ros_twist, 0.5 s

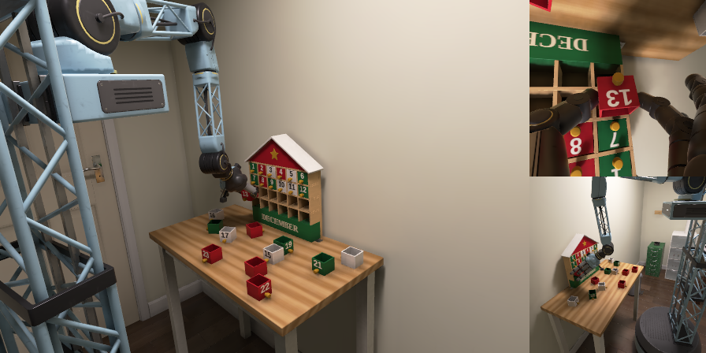R 737 152 154, 75 13 -64, -5 99 14, 46, tips 0 -36 176, 30 95 176, 0 33 178, -30 95 176. Camera -294 -697 562, 78 57 -25, 57 -82 -7

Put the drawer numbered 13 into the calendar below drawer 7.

twist: {linear: {x: 0.022, y: -0.004, z: 0.003}, angular: {x: 0.03, y: 0.14, z: -0.10}}
gripper: {position: 0.031}
thumb: {thumb_x: 0.000, thumb_y: 0.000, thumb_z: 0.000}
index: {index_x: 0.000, index_y: 0.000, index_z: 0.000}
middle: {middle_x: 0.000, middle_y: 0.000, middle_z: 0.000}
ring: {ring_x: 0.000, ring_y: 0.000, ring_z: 0.000}
